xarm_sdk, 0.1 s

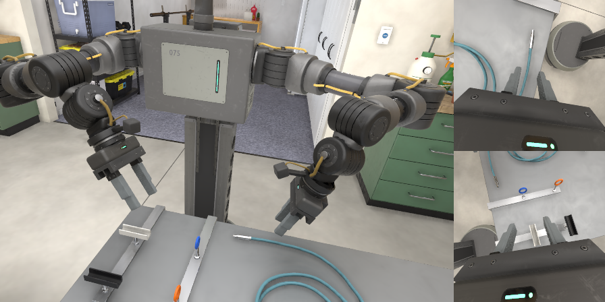R 556 34 135, 16 58 -80, 99 -5 16, 56. L 471 331 66, 1 -38 -93, -100 -3 0, 34. Camera 977 284 514, -86 -16 -48, -22 97 7
right.set_servo_cartesian([556.1, 33.9, 135.5, 168.7, -35.8, 93.6])
right.set_gripper_position(433)
left.set_servo_cartesian([471.4, 330.8, 66.0, -180.0, -22.3, -88.3])
left.set_gripper_position(264)

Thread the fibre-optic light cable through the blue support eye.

right.set_servo_cartesian([556.2, 33.8, 135.4, 168.8, -35.8, 93.5])
left.set_servo_cartesian([471.4, 332.0, 49.0, -179.8, -20.5, -88.4])
left.set_gripper_position(210)
